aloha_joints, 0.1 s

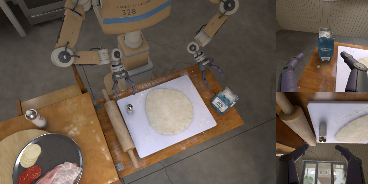R joints 65 41 -113 125 -4 -82 23, 410 -211 136, 75 -2 -66, 3 100 0, 75, tips 0 -46 146, 0 45 147. L joints 79 35 -129 103 -3 -79 -137, 528 306 155, 86 28 -43, 30 -95 -1, 104, tips 0 61 146, 0 -60 147. Torso joints 665. Camera 902 -367 1232, -40 19 -90, 38 92 2
[1.382, 0.608, -2.250, 1.792, -0.058, -1.385, -2.391, 0.83, 0.000, 0.061, 0.146, 0.000, -0.060, 0.147, 1.137, 0.723, -1.972, 2.180, -0.078, -1.435, 0.393, 0.60, 0.000, -0.046, 0.146, 0.000, 0.045, 0.147, 0.665]

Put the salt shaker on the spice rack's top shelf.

[1.382, 0.606, -2.253, 1.788, -0.056, -1.383, -2.389, 0.83, 0.000, 0.061, 0.146, 0.000, -0.061, 0.147, 1.137, 0.724, -1.972, 2.180, -0.078, -1.435, 0.393, 0.60, 0.000, -0.046, 0.146, 0.000, 0.046, 0.147, 0.665]
